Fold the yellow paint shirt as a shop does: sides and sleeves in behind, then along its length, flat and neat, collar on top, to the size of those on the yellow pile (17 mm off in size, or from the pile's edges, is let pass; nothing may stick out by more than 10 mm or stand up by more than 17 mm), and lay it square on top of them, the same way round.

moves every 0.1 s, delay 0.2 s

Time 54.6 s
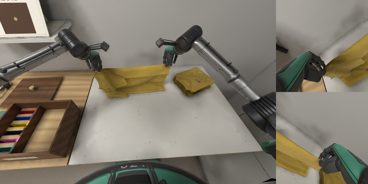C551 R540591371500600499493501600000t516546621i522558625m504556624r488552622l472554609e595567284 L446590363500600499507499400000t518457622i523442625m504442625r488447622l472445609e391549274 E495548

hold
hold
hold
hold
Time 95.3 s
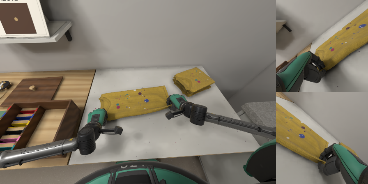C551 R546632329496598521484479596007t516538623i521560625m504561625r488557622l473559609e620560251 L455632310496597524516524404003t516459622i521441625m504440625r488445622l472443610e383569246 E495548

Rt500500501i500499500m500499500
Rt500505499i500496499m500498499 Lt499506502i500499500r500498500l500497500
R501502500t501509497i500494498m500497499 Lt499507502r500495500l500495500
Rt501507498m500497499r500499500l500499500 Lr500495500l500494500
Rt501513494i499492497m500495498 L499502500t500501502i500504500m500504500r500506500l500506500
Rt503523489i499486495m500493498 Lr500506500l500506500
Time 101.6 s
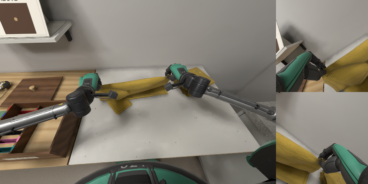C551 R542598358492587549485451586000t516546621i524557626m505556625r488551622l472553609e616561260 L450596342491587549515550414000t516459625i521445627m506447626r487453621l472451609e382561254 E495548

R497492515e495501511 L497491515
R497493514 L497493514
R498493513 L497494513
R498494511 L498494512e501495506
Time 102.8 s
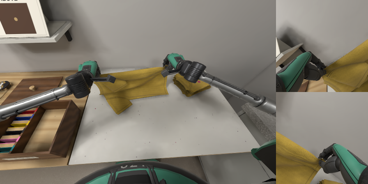C551 R540593369492587549485450585000t516546621i524557626m505556625r488551622l472553609e612563267 L448590353491587549515550414000t516459625i521445627m506447626r487453621l472451609e384559259 E495548

hold
hold
hold
hold
hold
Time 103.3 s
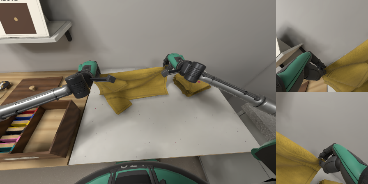C551 R540593369492587549485450585000t516546621i524557626m505556625r488551622l472553609e612563267 L448590353491587549515550415000t516459625i521445627m506447626r487453621l472451609e384559259 E495548

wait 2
R500500498 L500501500501501500500
R501501496 L500503500
R501502495 L500505500
R501502494 L500506500
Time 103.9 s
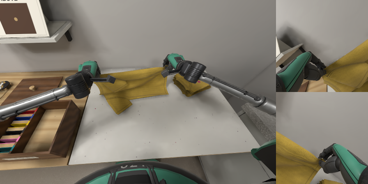C551 R540593368492587549485450585000t516546621i524557626m505556625r488551622l472553609e612563267 L448591353492586550514550415000t516459625i521445627m506447626r487453621l472451609e384559259 E495548

R501502494 L500506501
R501502494 L500506500
R501502493 L500506500
R501502492 L500506500
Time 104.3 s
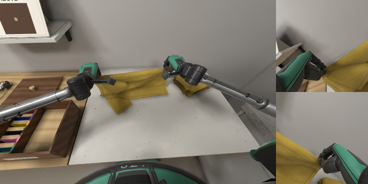C551 R541594366492587549485450585000t516546621i524557626m505556625r488551622l472553609e613563265 L448594353492586550514550415000t516459625i521445627m506447626r487453621l472451609e384560259 E495548

R501502492 L500505500
R501503492 L500505499
R501504491 L500504497
R501504491 L501504494
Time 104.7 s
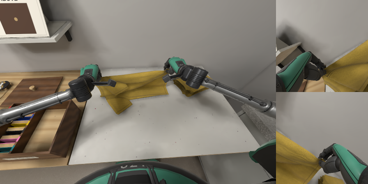C551 R541595363492587549485450585000t516546621i524557626m505556625r488551622l472553609e614562263 L448596353492586550514550415000t516459625i521445627m506447626r487453621l472451609e384561258 E495548

R502504491 L501503491
R502504490 L501504490
R502504490 L502503490
R502505490 L502504489
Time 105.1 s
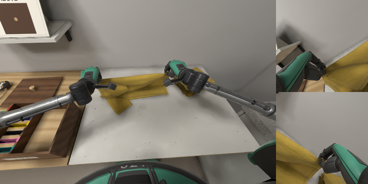C551 R541597359492587549485450585000t516546621i524557626m505556625r488551622l472553609e616561261 L448597350492586550514550415000t516459625i521445627m506447626r487453621l472451609e384561257 E495548

R502505489 L501505489
R502505489 L501505489
R502506489 L502505488
R502507489 L502505488
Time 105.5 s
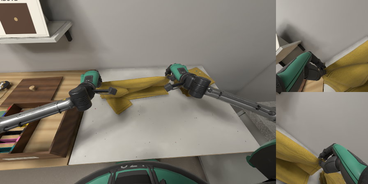C551 R542600354492587549485450585000t516546621i524557626m505556625r488551622l472553609e617560258 L449600345492586550514551415000t516459625i521445627m506447626r487453621l472451609e383562255 E495548

R502507489 L502506488
R502508489 L502506489
R501508491 L502507489
R501509492 L502507489e498499498
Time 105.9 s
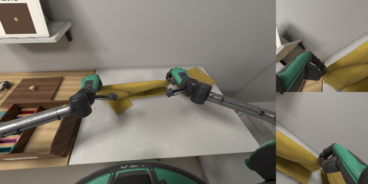C551 R543603350492587549485450585000t516546621i524557626m505556625r488551622l472553609e619559255 L450602341491586550514550415000t516459625i521445627m506447626r487453621l472451609e383563253 E495548

R501510493 L502508489
R501511493 L501509490
R501511494 L501510490
R501511494 L502511491
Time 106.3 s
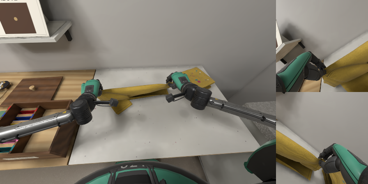C551 R543607347492587549485450585000t516546621i524557626m505556625r488551622l472553609e619559253 L450606336491586550514551415000t516459625i521445627m506447626r487453621l472451609e382563252 E495548

R501512496 L502511491
R501512497e499502500 L502511492
R500513498 L501512493
R500512499 L501513493
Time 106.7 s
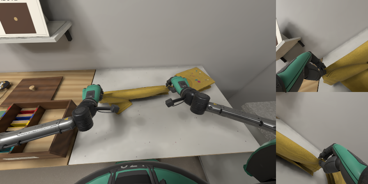C551 R544611345491587549485450585000t516546621i524557626m505556625r488551622l472553609e619561252 L451610333491586550514551415000t516459625i521445627m506447626r487453621l472451609e382565250 E495548

R500513499 L501512494
R501513498 L501512494
R501512498 L501511493
R500511497 L501511492
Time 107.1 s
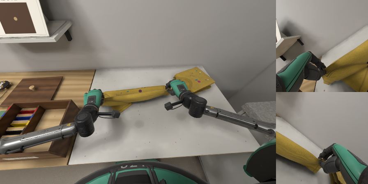C551 R544616345492587549485450585000t516546621i524557626m505556625r488551622l472553609e618563252 L451615331491586550514551415000t516459625i521445627m506447626r487453621l472451609e383567249 E495548

R500510496 L501510492
R501510495 L501510492
R501509494 L501509492
R501508493 L501509491
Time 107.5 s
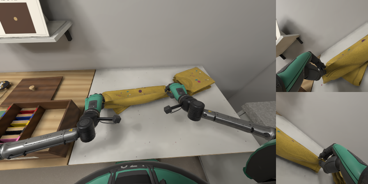C551 R544621343492587549485450585000t516546621i524557626m505556625r488551622l472553609e618564251 L452619327491586550514551415000t516459625i521445627m506447626r487453621l472451609e383568247 E495548

R502507492 L501508491
R502507492 L501508491
R501507492 L502507492
R501506493 L502506492
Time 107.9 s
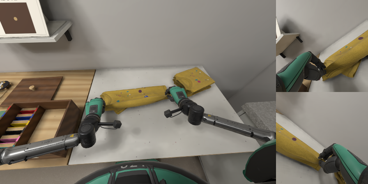C551 R545624340492587549485450585000t516546621i524557626m505556625r488551622l472553609e618565249 L452623324491586550514551415000t516459625i521445627m506447626r487453621l472451609e384570246 E495548

R501506493 L501506492
R502505493 L501505492
R502505493 L501505492
R501504493 L501504492
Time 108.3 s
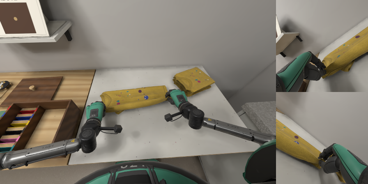C551 R545626337492587549485450585000t516546621i524557626m505556625r488551622l472553609e618565248 L453625321491586550514550415000t516459625i521445627m506447626r487453621l472451609e384571245 E495548

R501503493 L501504492e500499500
R501503493 L501504493
R501503494 L501503494
R501503494 L501503494
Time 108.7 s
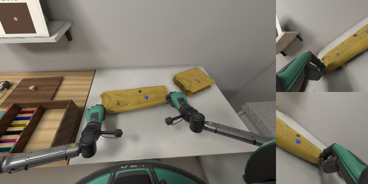C551 R546628335492587549485450585000t516546621i524557626m505556625r488551622l472553609e619564246 L453627317491586550514551415000t516459625i521445627m506447626r487453621l472451609e384571244 E495548

R501502494 L501502494
R501502494 L501502494
R501502495 L501502494
R501501496 L501501495
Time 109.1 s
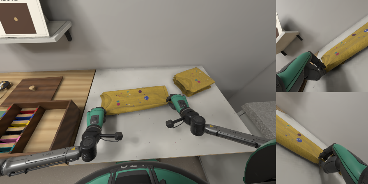C551 R546629332492587549485450585000t516546621i524557626m505556625r488551622l472553609e619564245 L454629315491586550514551415000t516459625i521445627m506447626r487453621l472451609e384572243 E495548

hold
R500500499 L500500499
hold
hold
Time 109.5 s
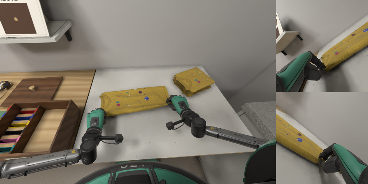C551 R546630331492587549485450585000t516546621i524557626m505556625r488551622l472553609e619564245 L454629314491586550514551415000t516459625i521445627m506447626r487453621l472451609e384572243 E495548

Rt503523488i496482492m500492496 L500499500499499499500t503467484i498523490m499511494r500499500l500499500
R500499500t501510496i497490496m500496498r500503500l500503500 Lt501479492i499515494m499507496r500496500l500497500
R500498500t500492502i498502499m500504500r500507500l500507500 L500498500t499500498i500499499m498497498r500490500l500491500
R500497500t500490503i499501500m500503501r500508500 L500497500t499501500i500502499m499500499r500494500l499494500
R500496499t500483503i499506500m500508501r500508500l500509500 L500496499t499507500i499495499m499495499r500492500l500492500
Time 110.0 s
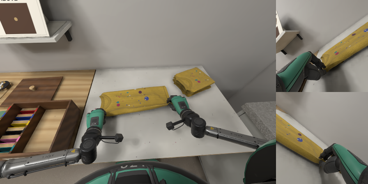C551 R546629331492587549485450585001t515542622i521558625m504558625r488555622l472557609e619564245 L454629314492587549515550414001t516460624i522443627m504444626r487447621l472445609e384572243 E495548

R501496498t500490501i500503500m500503500r500504500l500505500 L500496498t499505500i499499498m500498499r500497500l500496500
R501497497500501500500t500491500i500507500m500506500r500507500l500507500 L501496497t499509500i499493498m500493500r500492500l500492500
R500497496t500499500i500501500m500501500r500503500l500502500 L501497497t500502500i500499499m500498500r500497500l500497500
R500497495t500495500i500506500m500506500r500507500l500507500 L501497496t500505500i500494500m500494500r500493500l501493500
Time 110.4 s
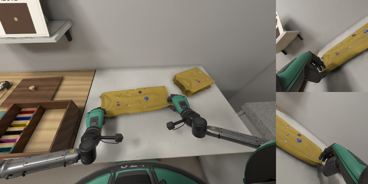C551 R546628331492587549486450585018t515529624i521563625m504563625r488562622l472565609e620562245 L454627313492587549515550415011t515466624i521441625m504441625r487441621l472439609e384571243 E495548

R501496494t500499500i500502500m500502500r500503500l500503500 L500497494t500502500i500497501m500497500r500496500l501496500
R502495493t500493500i500507500m500507500r500507500l500508500 L501495492t500508500i500492501m500492500r500492500l500492500
R501494492t500498500i500502500m500502500r500502500l500502500 L501494491t500503500i500498500m500498500r500498500l500498500
R501492491t500494500i500506500m500506500r500506500l500506500 L502491490t500507500i500494500m500494500r500494500l500494500
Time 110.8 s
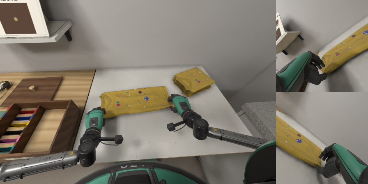C551 R547627328492587549486450586027t515526624i521568625m504568626r488569622l472571610e621560244 L454626311492587549515550415022t515471624i521435625m504435625r487434621l473432609e383571242 E495548

R502489490t500498500i500502500m500501500r500502500l500501500 L502489491t500502500i500498500m500499500r500498500l500498500
R502485492t500493500i500506500m500506500r500507500l500506500 L502485493t500507500i500493500m500493500r500493500l500493500
R501482494t500498500i500501500m500502500r500501500l501502500 L501482495t500502500i500498500m500498500r500498500l500498500
R500478497t501494500i500506500m500507500r500506500l501506500 L500478497t500507500i500494500m500493500r500494500l500494500
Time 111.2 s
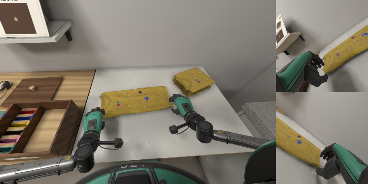C551 R547622324492587549486450585038t514520624i521573626m504573626r488574622l472576610e623555244 L455621307492587549515550415033t515477624i521429625m504430625r487429621l472427609e382570240 E495548

R500476499t501499500i500502500m500502500r500501500l500502499 L500477500t500502500i500498500m500498500r500498500l500498500
R499476503t500494500i500507500m500506500r500506500l500506499 L500479503t501507500i500493500m500493500r500493500l500494500
R499479505t500493500i500507500m500507500r500507500l500507500 L500487503t501509500i500491500m500491500r500491500l501494500e498495505
R500487504l500506500
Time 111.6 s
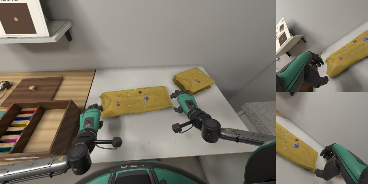C551 R547612324492587549486450585050t515514624i521580626m504580626r488580622l472583609e625548245 L455612307492587549515550415047t515484624i521422625m504422625r487421621l472420609e381568240 E495548

R500495501 Lt500505500l500497500
Ll500497500
Rt500499500 Ll500497500
Li500499500l500498500
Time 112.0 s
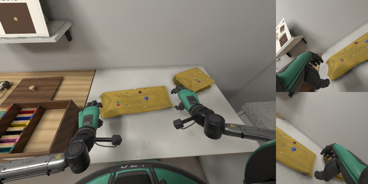C551 R547610325492587549486450586059t515510624i521584626m504585626r488585622l472587609e625546245 L455611307492587549515550415060t515491624i521416625m504416625r487416621l473414609e381567241 E495548

Lt516494501i501489499m500496501r500499500
Lt543470494i502470493m500481501r500488500l499497499
Lt553446477i504454482m500456495r498468496l496491497
Lt535430460i504461480m501442479r496451484l491476487
Lt500434456i503474481m501456477r496460482l490470480
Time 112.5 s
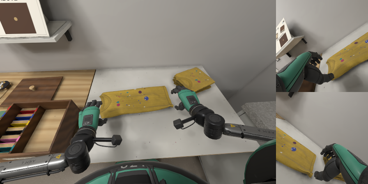C551 R547610325492587549486450586060t515509624i521584626m504585626r488585622l472587609e625546245 L455611307492587549515550415060t559463618i523385618m503393627r487400622l471409608e381567241 E495548

Lt484458472i502488489r498480486
Lt482481489i501493492m500492492r499493493
Lt490495499m500497497r499494494l498496496
Ri500501500 Lt496498499r499494494l499498497
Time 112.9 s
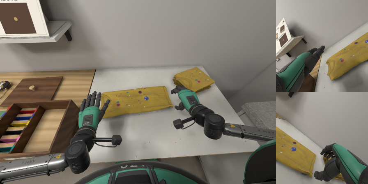C551 R547610325492587549486450586060t515509624i521584626m504585626r488585622l472587609e625546245 L455611307492587549515550415030t560398575i526358599m504348603r483361603l462380589e381567241 E495548

Rt516506501i500510499m500504500r500501500 Ll499498497
Rt543530494i502528493m500516501r499511500l499503499 Ll500501500
Rt553554477i504546482m500540497r498531496l495514495 Ll499498497
Rt535570460i504539480m500555483r496549483l492523488
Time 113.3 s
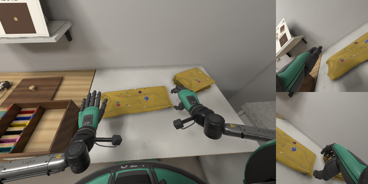C551 R547610325492587549486450586061t536518625i522597624m504591626r487588622l472587609e625546245 L455611307492587549515550415029t556396574i527357596m504347602r482355598l461380588e381567241 E495548

Rt500566455i503525483m501543480r496540481l490528481
Rt484542471i502511490m501521486r498520487
Rt488518487i501508492m500510491r499510491
Rt493506497m500507493r499507494l499505494
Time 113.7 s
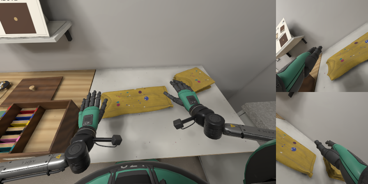C551 R547610325492587549486450586030t564598577i526638602m505647609r483637605l462618591e625546245 L455611307492587549515550415029t556396574i527357596m504347602r482355597l460379588e381567241 E495548

R500500500t495502500r499506495l499503496 L500500500
R499503499500499500500m500502498 L502503500
R497507498499499500500t498501500 L504506500
R495511498 L505510500499500500500
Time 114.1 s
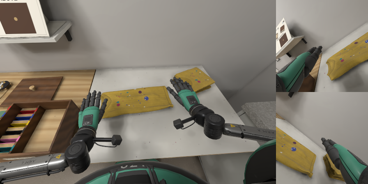C551 R547610325492587549485450585030t556603575i527643597m504654602r482645598l460622585e625546245 L456612307492587549515550415029t556396574i527357596m504347602r482355597l460379588e381567241 E495548

R494513497498500500500r500500499 L506512500498500500500
R494516496 L507514500498500500500
R494518496498500500500t501500500r500499500 L508515500498500500500l500498497
R494519496498500500500r500499500 L508517500498500500500
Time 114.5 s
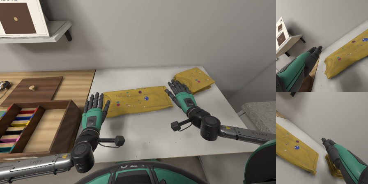C551 R545615324492588547485452586029t556604574i527643597m504654602r482643601l460623585e624552245 L458617307492588547515548414029t556396574i527357596m504347602r482355597l460379588e383571242 E495548

R494520496498500499500t499500500r500503496e495515501 L508519500498500500500
R494522496498499499500e494515501 L507520500498501499500
R495522497498500500500 L506520500498501499500
R496523496498500500500 L505521499498500500500
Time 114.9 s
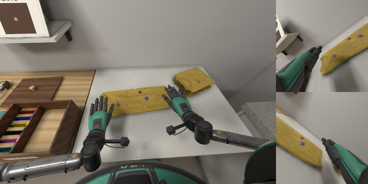C551 R542624322492589545485454588029t556604574i527643597m504654602r483641602l460623585e621559245 L461624307492589545515546412029t556396574i527357596m504347602r482355597l461379588e387575244 E495548

R497522497499500500500 L505521499
R498521498499500500500 L504520499499500500500
R498520498499500500500 L503519499499500499500e505505503
R498518498499500500500 L502517499499500499500
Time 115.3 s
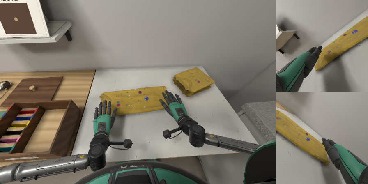C551 R541633321492590543485456589029t555604574i527643597m504654602r483641602l460623585e619565244 L463633307492590543515544411029t556396574i527357596m504347602r482355597l461379588e390579244 E495548

R499516498499500500500 L502515500
R499513499 L501513499499500500500
R500511499 L500510499
L500505499
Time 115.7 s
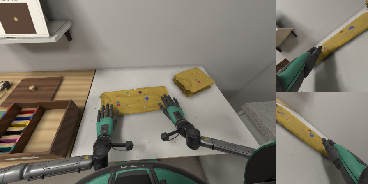C551 R541640320492590542485457589029t555604574i527643597m504654602r483641602l460623585e617569243 L464640307493590542515543411029t556396574i527357596m504347602r482355597l461379588e391581244 E495548

L500502500
hold
R500500500
hold
R500502500 L500501500
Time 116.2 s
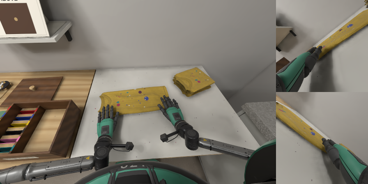C551 R541642320492590542485457589029t555604574i527643597m504654602r483642602l460623585e616570242 L464641306493591542515542411029t556396574i527357596m504347602r482355597l461379588e392581244 E495548

R500504500 L500503500
R500505499 L500505500
R500505499 L500505499
R500505500 L500505499l500501501
R500505500 L500505499l499498497
